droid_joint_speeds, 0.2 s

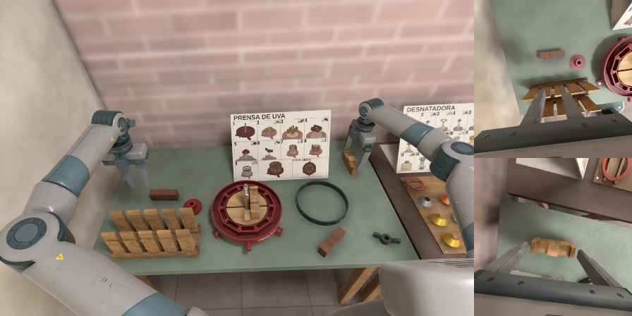R joints 85 32 -91 48 90 -84 -70, 783 -368 60, 0 1 -100, -100 6 0, 128. L joints 113 57 -110 77 -78 92 11, 645 506 238, 0 0 -100, -13 -99 0, 39. Torso joints 652. Base. Camera 30 228 925, 70 -7 -71, -15 -99 -5

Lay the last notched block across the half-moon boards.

[-0.08, -0.02, 0.00, 0.00, -0.07, 0.08, 0.03, 0.00, 0.00, 0.00, 0.00, 0.00, 0.00, 0.00, 0.00, 0.69, 0.000, 0.000, 0.000, 0.00]
